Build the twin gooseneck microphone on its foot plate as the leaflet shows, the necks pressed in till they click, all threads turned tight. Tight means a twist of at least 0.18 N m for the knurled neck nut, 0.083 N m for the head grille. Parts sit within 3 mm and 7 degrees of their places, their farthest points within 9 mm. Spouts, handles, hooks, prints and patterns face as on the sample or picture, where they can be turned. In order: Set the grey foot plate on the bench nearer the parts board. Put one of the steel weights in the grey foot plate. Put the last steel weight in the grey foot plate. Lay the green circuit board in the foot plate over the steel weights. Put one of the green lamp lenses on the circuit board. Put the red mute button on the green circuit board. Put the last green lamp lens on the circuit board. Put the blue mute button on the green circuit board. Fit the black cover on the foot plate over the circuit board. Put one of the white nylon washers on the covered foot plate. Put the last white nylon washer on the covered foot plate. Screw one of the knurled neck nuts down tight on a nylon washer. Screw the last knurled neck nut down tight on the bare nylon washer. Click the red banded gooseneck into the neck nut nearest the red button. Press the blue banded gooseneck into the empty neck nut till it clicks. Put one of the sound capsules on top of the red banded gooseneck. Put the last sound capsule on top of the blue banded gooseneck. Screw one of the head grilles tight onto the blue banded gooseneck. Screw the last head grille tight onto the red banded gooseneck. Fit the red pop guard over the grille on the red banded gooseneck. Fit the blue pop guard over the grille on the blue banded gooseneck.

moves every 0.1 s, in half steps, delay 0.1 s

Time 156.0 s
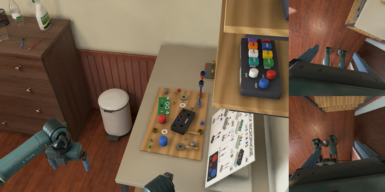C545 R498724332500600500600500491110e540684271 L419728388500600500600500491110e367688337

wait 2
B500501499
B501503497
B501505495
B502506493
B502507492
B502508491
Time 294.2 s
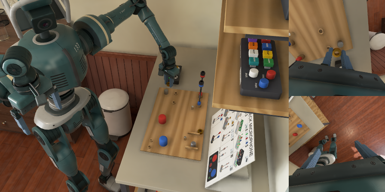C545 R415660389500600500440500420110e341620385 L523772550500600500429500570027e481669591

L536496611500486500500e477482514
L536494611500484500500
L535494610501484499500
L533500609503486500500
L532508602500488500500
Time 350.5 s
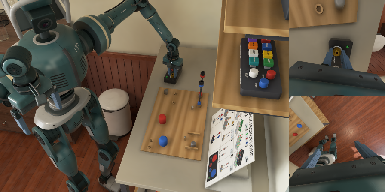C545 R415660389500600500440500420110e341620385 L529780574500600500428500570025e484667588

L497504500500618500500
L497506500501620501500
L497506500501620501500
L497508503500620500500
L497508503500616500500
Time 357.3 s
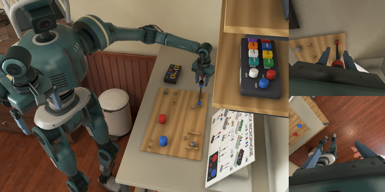C545 R414660389500600500440500420110e341620385 L564764534501600499582499443043e496703566

L500510500501500501469
hold
hold
hold
hold
hold
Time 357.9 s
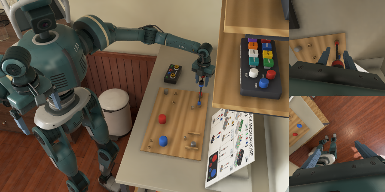C545 R414660389500600500440500420110e341620385 L565764534501600500582499443038e496703566

hold
hold
hold
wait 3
L499490501
L497470503
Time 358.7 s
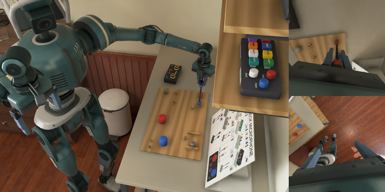C545 R414660389500600500440500420110e341620385 L565764534500600500582500443024e496702566

L493450516
L483444534500498500500
L471454564500496500500
L460470589499496501500
L454480601499496501500
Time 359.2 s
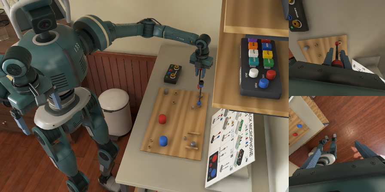C545 R415660389500600500440500420110e341620385 L560753544501600500583500444024e491691579

L451484601
L451486598500496500500
L451488598e476356507
L453486602500496500500
L453488605500494500500
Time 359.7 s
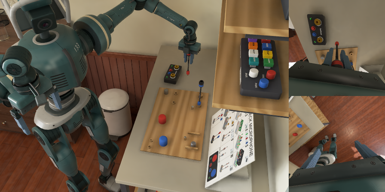C545 R415660389500600500440500420110e341620385 L547749570500600500584500446024e483656587

L453494602
L457502592501496501500
L468514567
L480522540
L490518518
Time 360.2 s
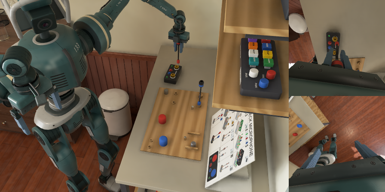C545 R415660389500600500440500420110e341620385 L537750592500600499586500449024e478650588

hold
hold
hold
L500504497
L499506496
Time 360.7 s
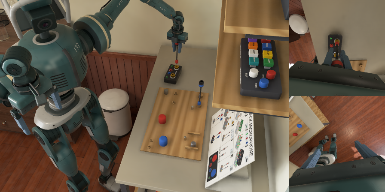C545 R415660389500600500440500420110e341620385 L536752594500600500586500449024e478650589

L499508493
L497510494
L499512499
L500510500
L501510501
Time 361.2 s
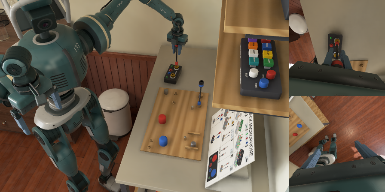C545 R415660389500600500440500420110e341620385 L536754593500600500586500449024e479652589

L500510500
L500500500
hold
hold
hold
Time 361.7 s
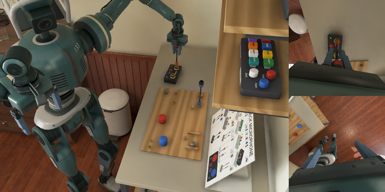C545 R415660389500600500440500420110e341620385 L536755593500600500586500449024e479652589

hold
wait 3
L499500501
L499502501
L500506500
L500510500
